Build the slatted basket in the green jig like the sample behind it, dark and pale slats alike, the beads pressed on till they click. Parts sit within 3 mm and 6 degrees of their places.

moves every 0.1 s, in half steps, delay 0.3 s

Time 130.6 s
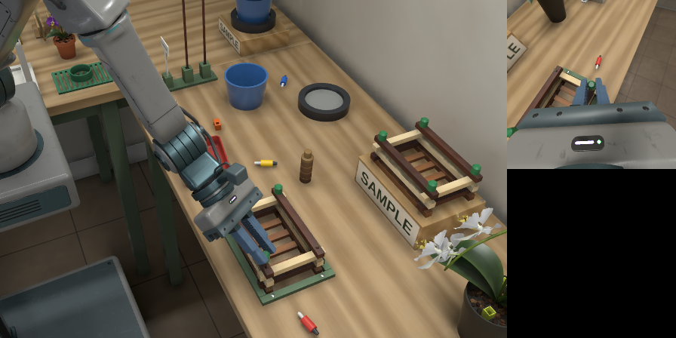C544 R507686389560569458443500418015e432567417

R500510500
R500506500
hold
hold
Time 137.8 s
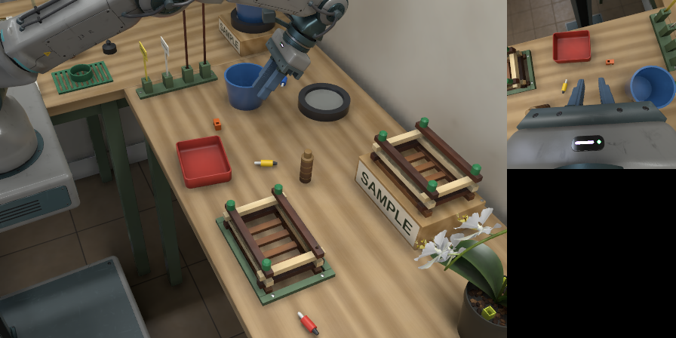C544 R503676494443581488479500598026e463598463

R504498540500540492500
R502498546501540490500
R499500562501536490500
R496500580501532490500e489486517
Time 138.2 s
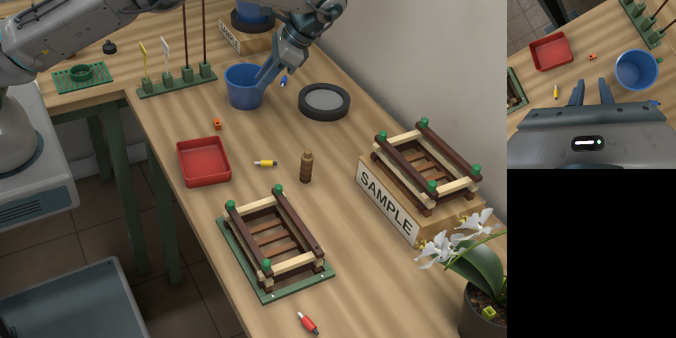C544 R504676502447585504507500600026e461595463

R491500596499530490500
R483502605497530490500
R473508605495532488500
R467516598495536488500
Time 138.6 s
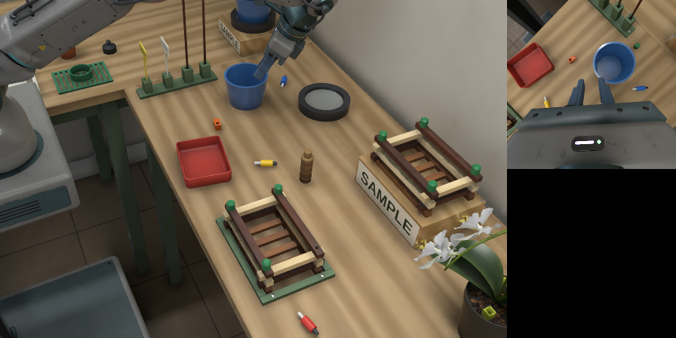C544 R504676516455588515532500595026e459592466

R463526588495538488500
R462536580495538488500
R462544574493534488500
R463548566491532489500
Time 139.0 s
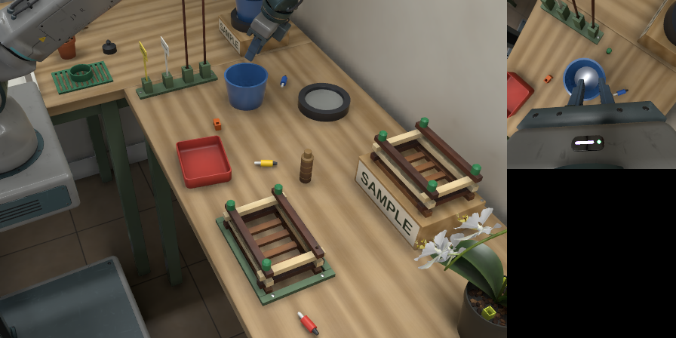C544 R498678536466592521553500585026e453588476

R469542552492524492500
R478534537494518494500
R485526523496512496500
R489522519496508496500
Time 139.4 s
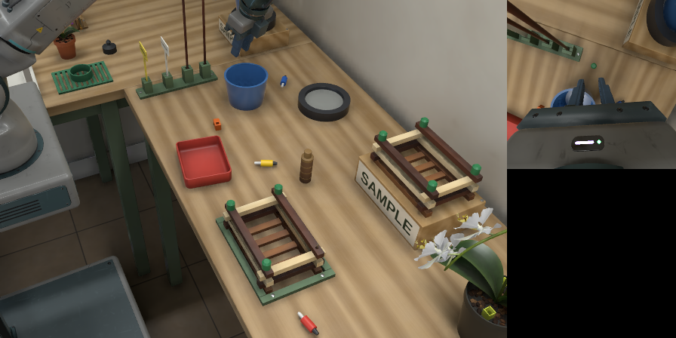C544 R491687550478595521572501570026e448586487

R491514514498506498500
R496508508
R498504502500502500500
hold
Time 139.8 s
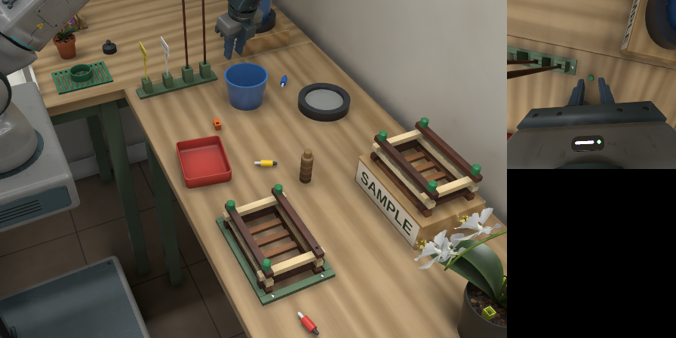C544 R488693555483597520577500564026e446587491

hold
hold
R498510500
R494522500
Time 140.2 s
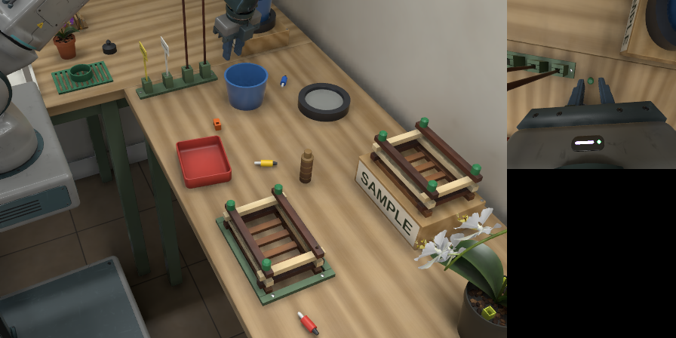C544 R487693556484597520578500563026e446587492

R494536500
R496544500
R496542500
R498536500e512520501
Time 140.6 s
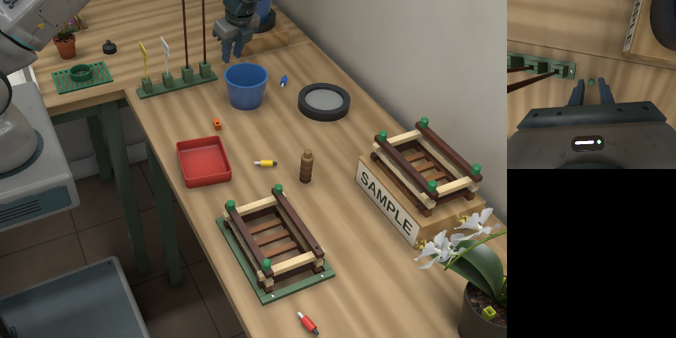C544 R486697556484597520578500563026e446589492

R500524500e510514499
R502518498
R500510500
hold
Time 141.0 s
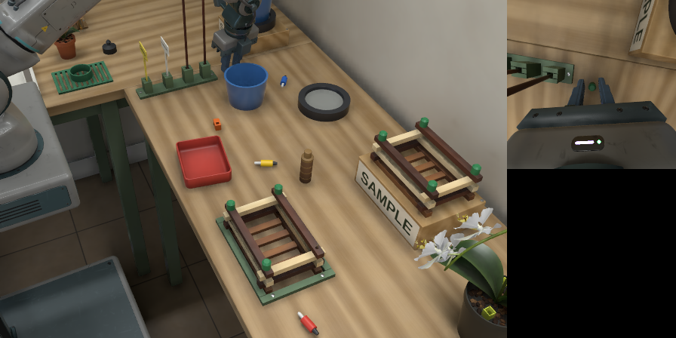C544 R486705556483597520578500563026e449593493

hold
hold
R500500500500500500474
hold
hold
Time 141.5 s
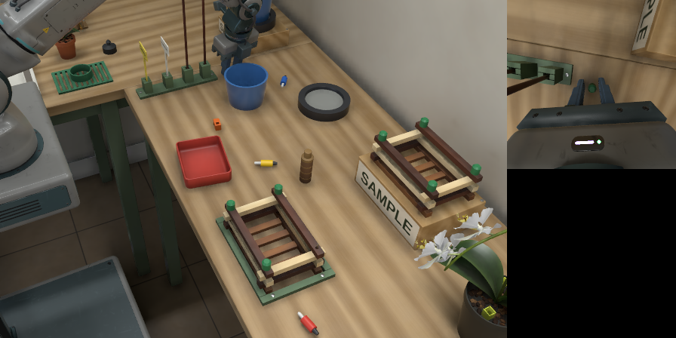C544 R486706556484597520578500563026e449594493

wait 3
R500500500500500500510
R500500500500500500509
hold
hold
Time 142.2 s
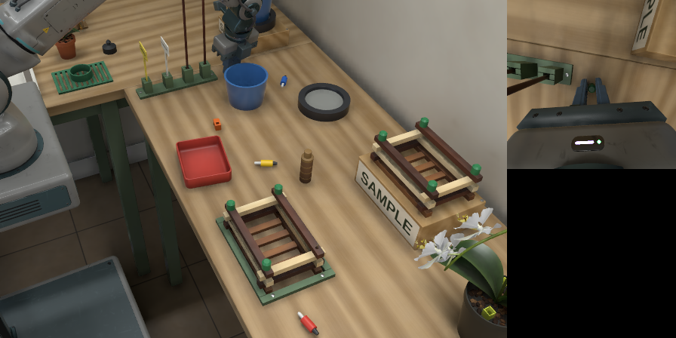C544 R486706556484597520578500563015e449594493

R502500498
R504500496
R504500492
R504498492
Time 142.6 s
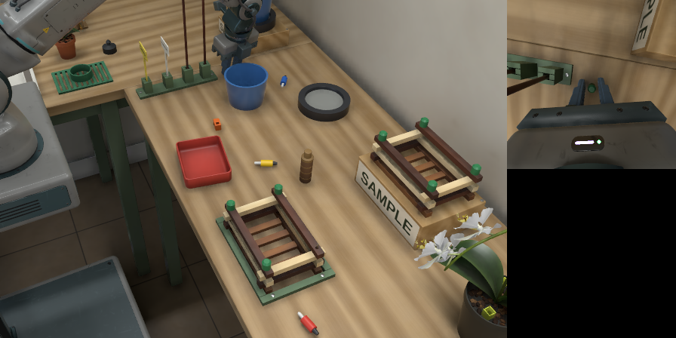C544 R486706556484597520578500563024e449594493

R504498494
hold
hold
hold
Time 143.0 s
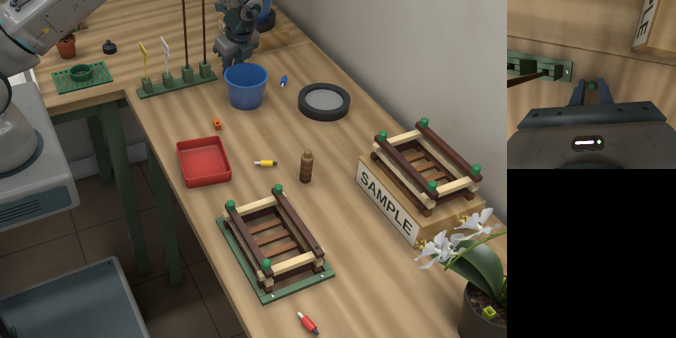C544 R487706555484597520578500563024e449594493

R500500500500500500476
hold
hold
hold
hold
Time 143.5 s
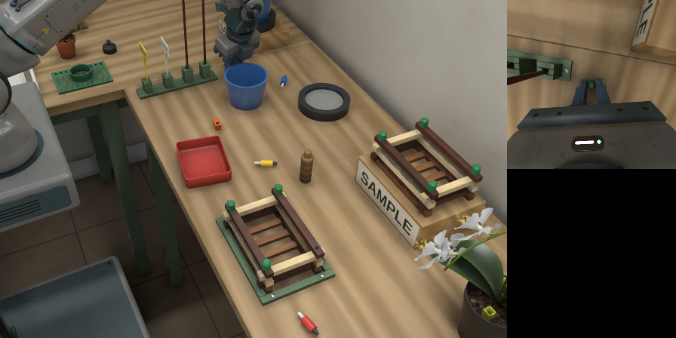C544 R487706555484597520578500563015e450594493

hold
R500484500
R500466498
R500436496500504500500
R500414492500510500500
R505398484500518500500
R505396472500524500500
